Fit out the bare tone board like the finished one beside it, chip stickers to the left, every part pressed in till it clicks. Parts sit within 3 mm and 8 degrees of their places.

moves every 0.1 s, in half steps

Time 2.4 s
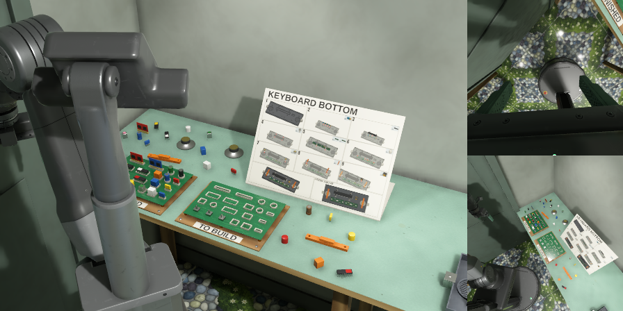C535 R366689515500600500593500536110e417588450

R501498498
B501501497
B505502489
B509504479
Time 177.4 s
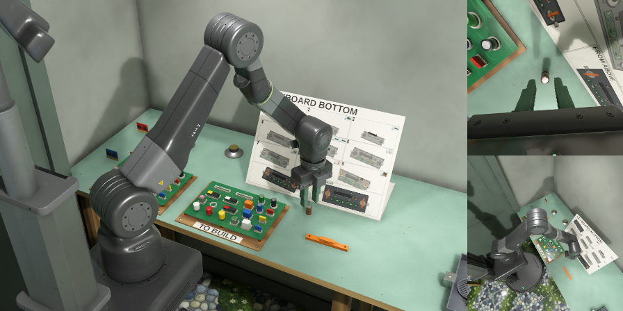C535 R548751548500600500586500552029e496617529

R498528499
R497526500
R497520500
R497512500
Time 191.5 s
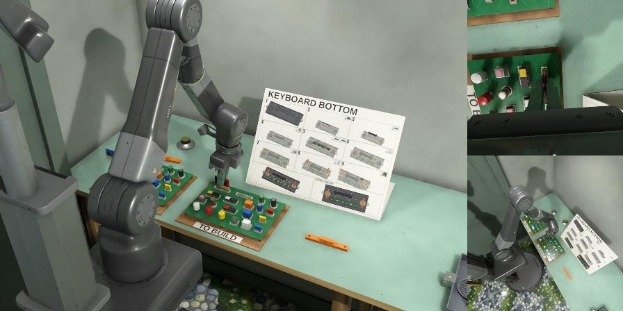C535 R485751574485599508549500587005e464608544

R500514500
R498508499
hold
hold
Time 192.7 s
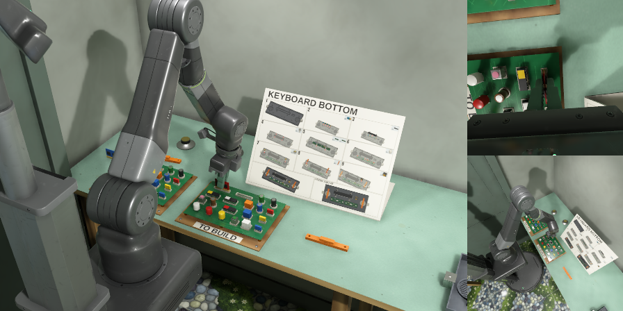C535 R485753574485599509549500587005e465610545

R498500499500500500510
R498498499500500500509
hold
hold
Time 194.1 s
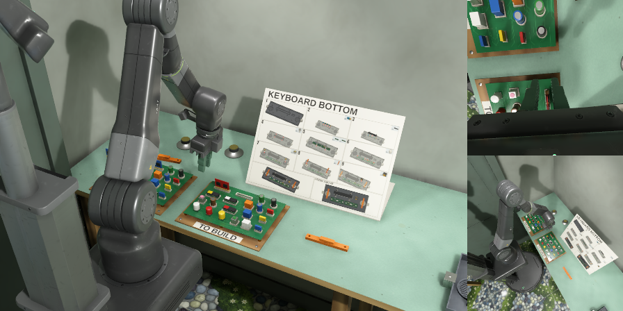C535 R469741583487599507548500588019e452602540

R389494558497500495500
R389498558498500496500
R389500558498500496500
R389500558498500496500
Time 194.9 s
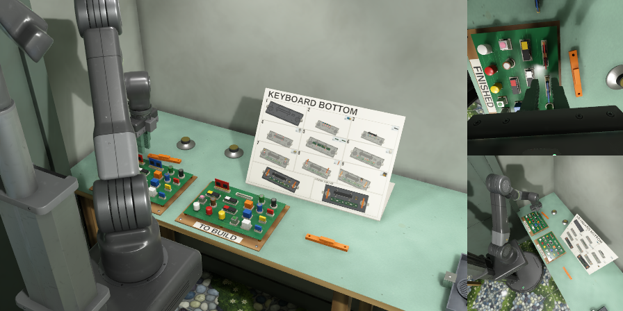C535 R420741609496600502548500588019e420608549

R392500557498500496500
R393504556498498496500
R400514551
R414524544498500499500
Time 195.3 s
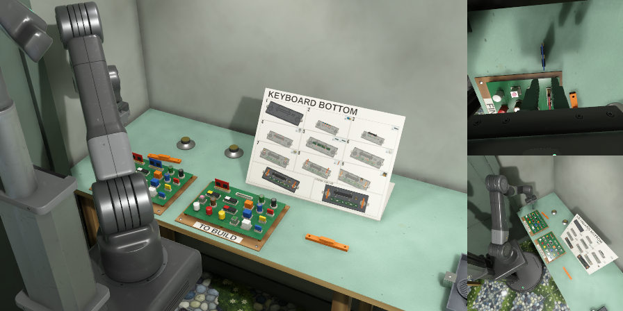C535 R398743621499600501547500588019e407617555

R445530529
R475528513500500500500
R493516502
hold
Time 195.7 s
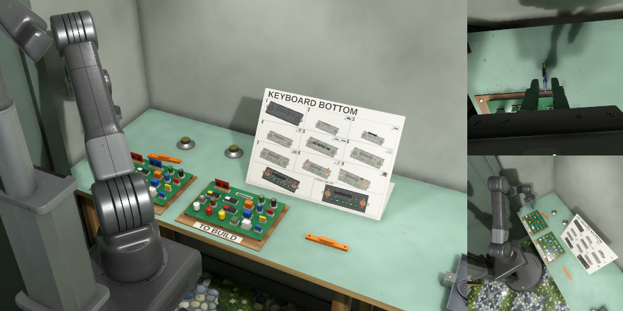C535 R392748624500600500548500588019e401624559

hold
hold
hold
R503498497
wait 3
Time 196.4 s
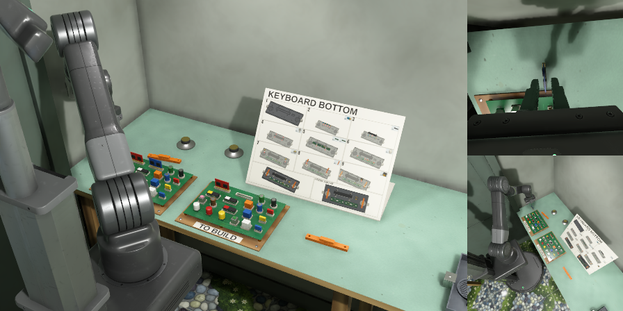C535 R392748624500600500548500588019e402623559

R501510496
R502524494500502500500
R501532496
R501530498
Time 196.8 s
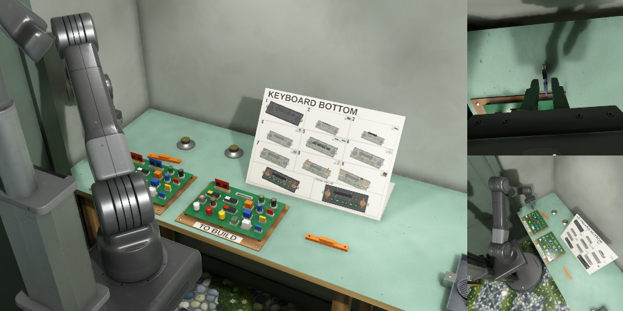C535 R392753623500600500548500588019e401626561

R501522498
R501512498
R501504496
hold
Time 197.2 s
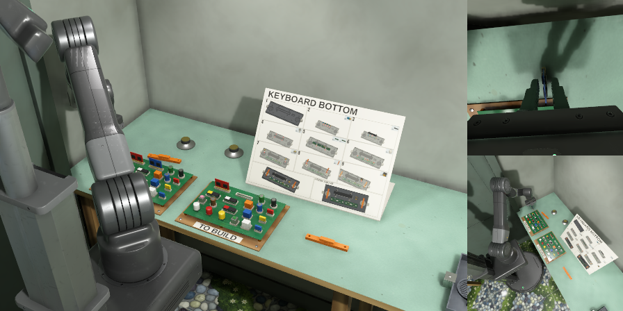C535 R392756623500600500548500588019e400628562

R500498497
R500498500500500500481
hold
hold
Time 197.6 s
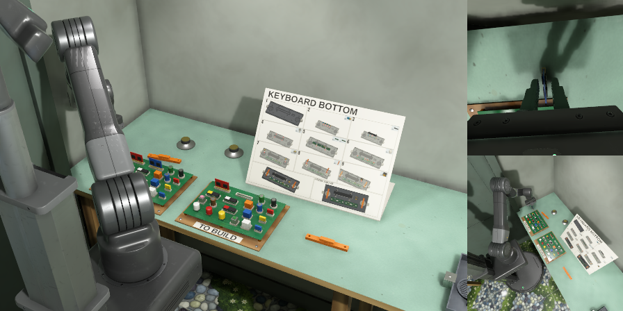C535 R392756623500600500548500588019e400628562

hold
hold
hold
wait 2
R501478496
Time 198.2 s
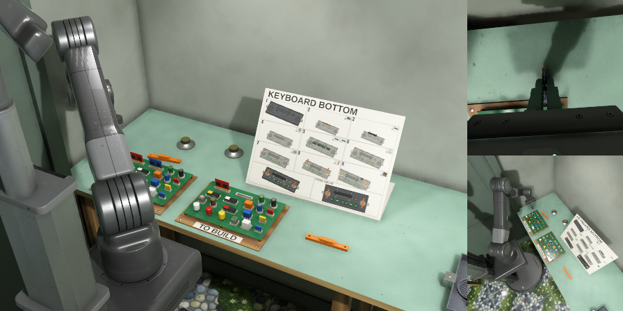C535 R392756623500600500548500588005e400628562

R504456495
R520430486
R542416476
R568428461
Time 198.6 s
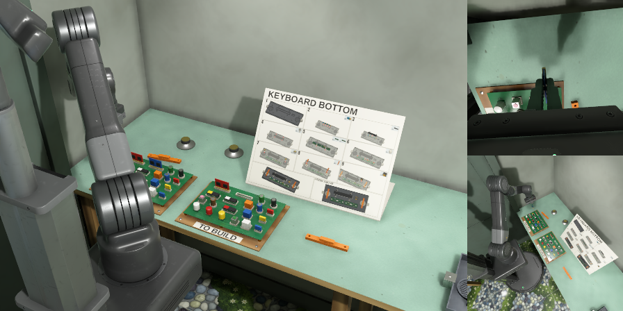C535 R397743621500600500548500588005e405618556

R589454450
R601478445
R604492444
R604498442
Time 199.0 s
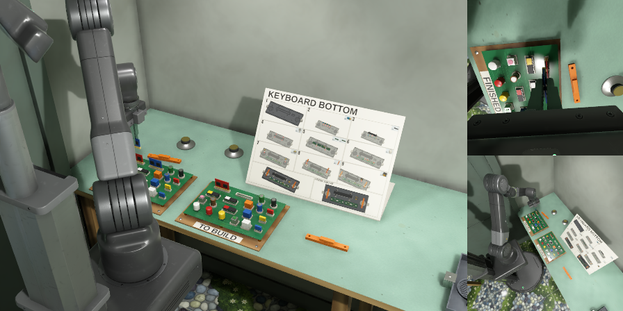C535 R418737610499600500548500588005e417609549

R604498442
R604498442
R604498442
R604498442
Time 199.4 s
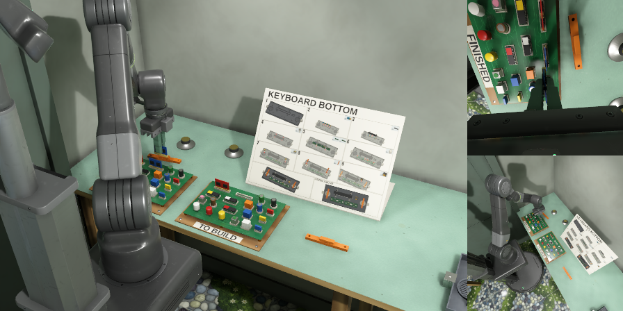C535 R440737598499600500548500588005e429603544

R604498442
R605498443
R604498442
R604500442
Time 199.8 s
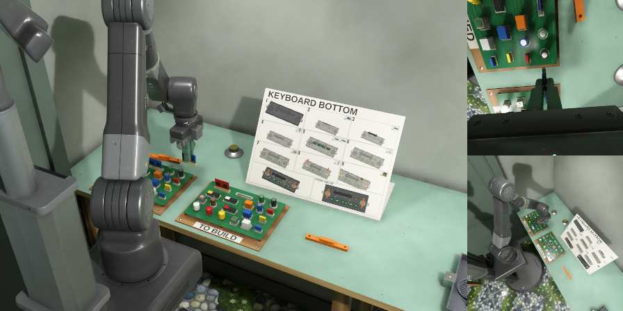C535 R463737585499600500548501588005e441601540

R604500442
R604500442
R604502444
R601510445
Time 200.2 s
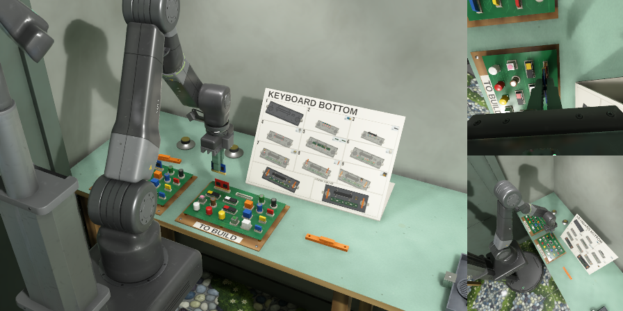C535 R486737573499600500548500588005e455600535

R594522449
R568540464
R540552479
R516544490
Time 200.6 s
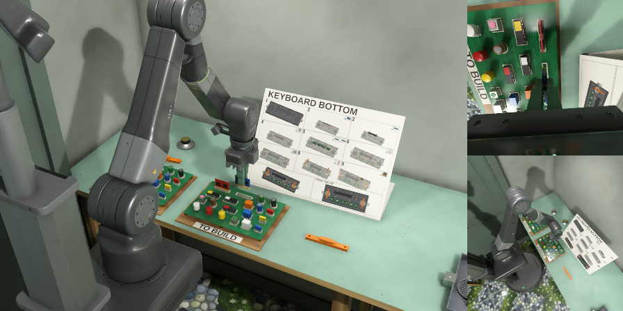C535 R501745565499600500548501588005e467605538

R504528495
R498512499
R497504500
hold
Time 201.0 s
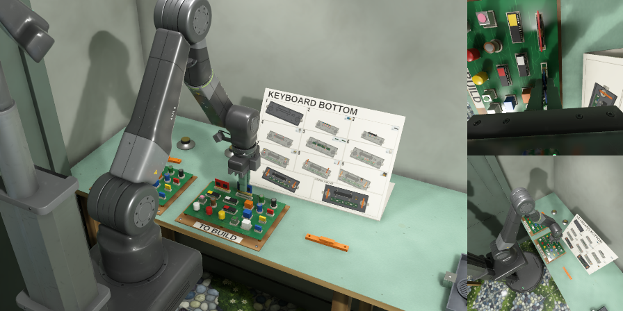C535 R502749565500600500548500588005e469608540

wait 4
R497498500
hold
hold
hold
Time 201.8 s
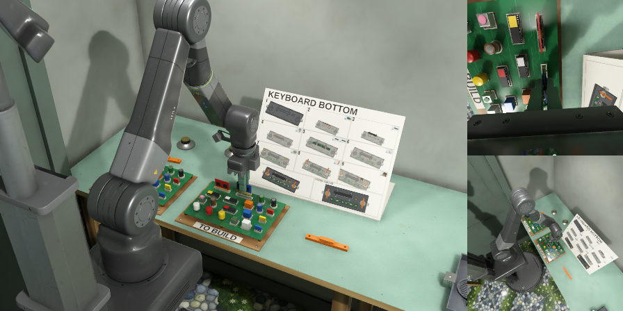C535 R502749565500600500548500588005e468608540

R498506499
R498510499
R498512499
R498510499
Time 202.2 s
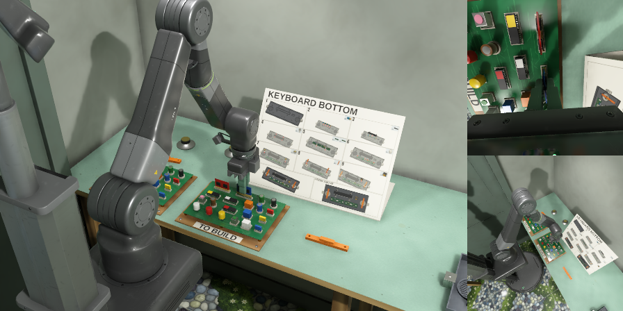C535 R502752565500600500548500588005e469609542

R500514497
R500518497
R498520499
R497526497
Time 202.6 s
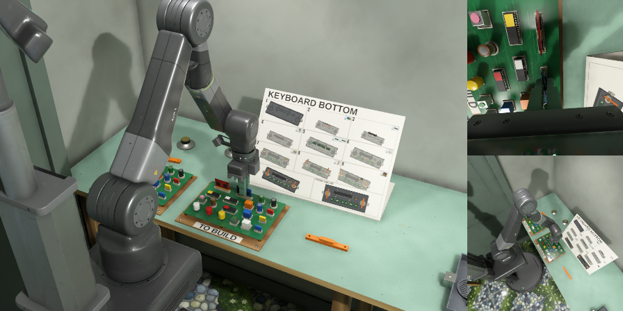C535 R502753565500600500548500588005e470610543

R497528497500500500500
hold
hold
R498514499
R498500499499500502510
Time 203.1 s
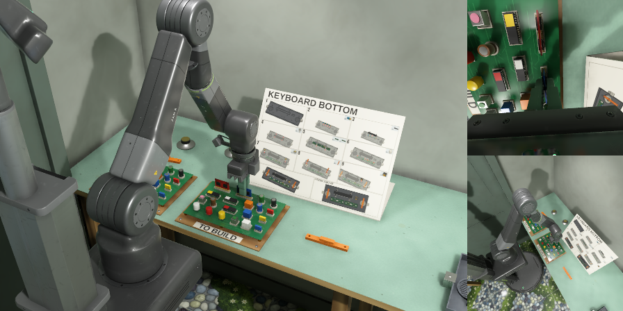C535 R502753565500600500548499588005e470610543

R498498499499500502509
R498498499500500500500
hold
hold
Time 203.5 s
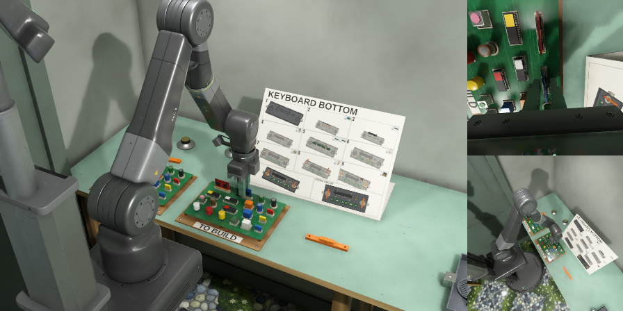C535 R502753565500600500548500588014e470610543

hold
hold
hold
R498482499
R498462499500500500540
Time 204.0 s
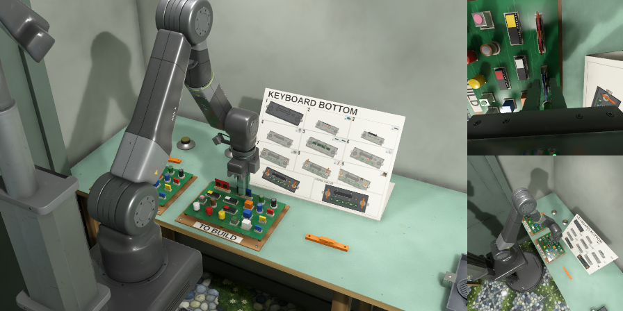C535 R501750565500600500548500588014e469609542

R498434496500500500540
R498414493500500500540
R500404482500500500540
R501406469500500500540
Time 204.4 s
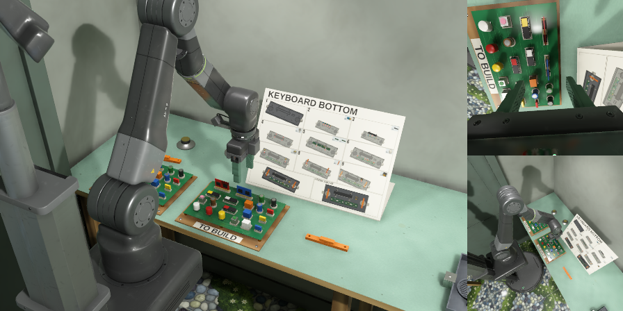C535 R502732562500600500548500588078e463599529

R501414453500500500533
R500422442
R500430436
R500438439
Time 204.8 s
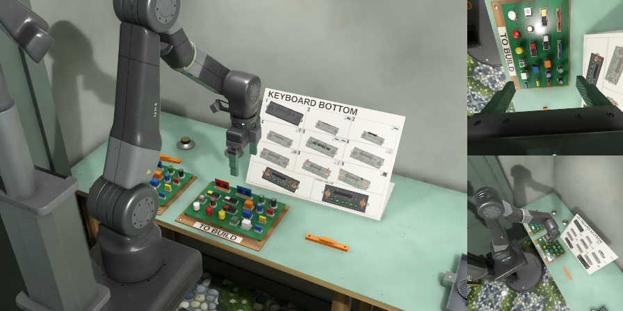C535 R502715550500600500548500588100e455589511

R500456455
R499474473
R499488489
hold
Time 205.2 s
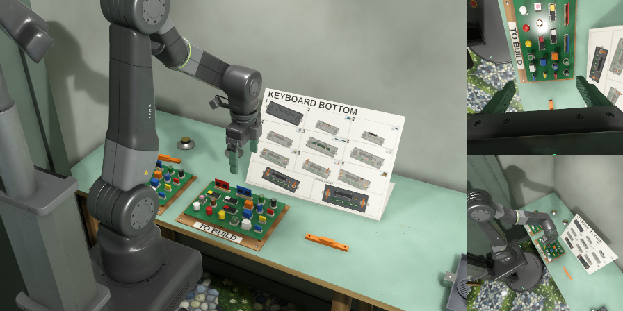C535 R502710545500600500548500588100e450587503

hold
hold
hold
hold
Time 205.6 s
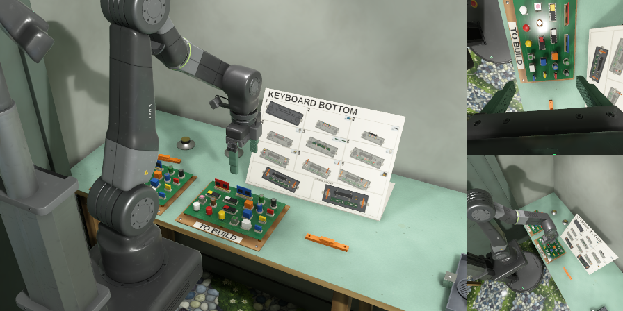C535 R502710545500600500548500588100e451587503

hold
hold
hold
hold
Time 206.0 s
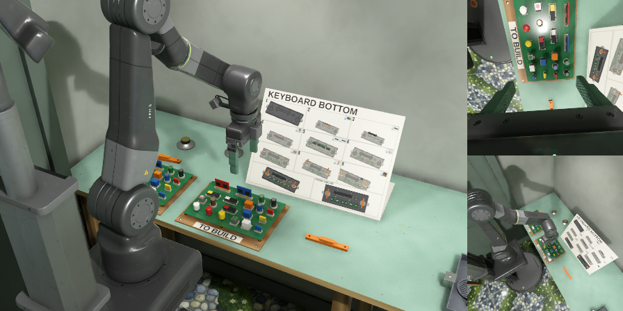C535 R502710545500600500548500588100e451587503

done
